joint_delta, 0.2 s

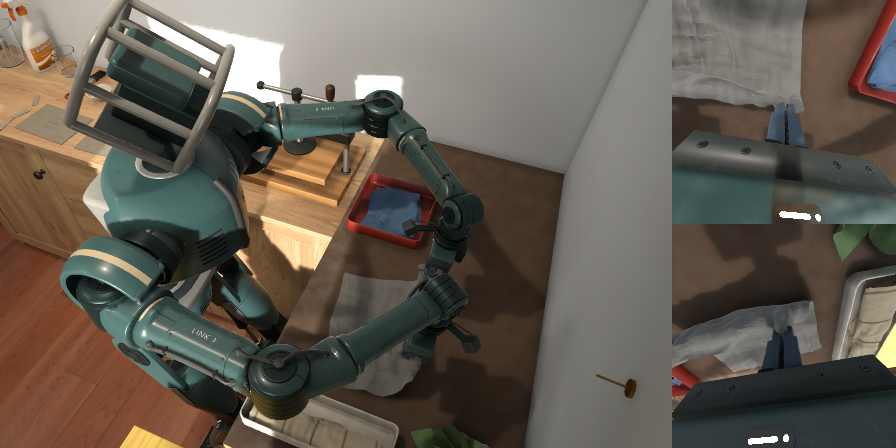R joints 90 12 -94 66 -80 93 53, 514 -44 110, -18 -1 -98, 1 -100 1, 3. L joints 94 29 -99 77 101 -91 47, 514 160 111, -16 1 -99, 0 100 1, 2. Torso joints 396. Base. Camera 529 -540 1017, -21 63 -75, 95 33 1

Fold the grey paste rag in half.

R502511501524498495512503 L501507501520499501512498 B500500500
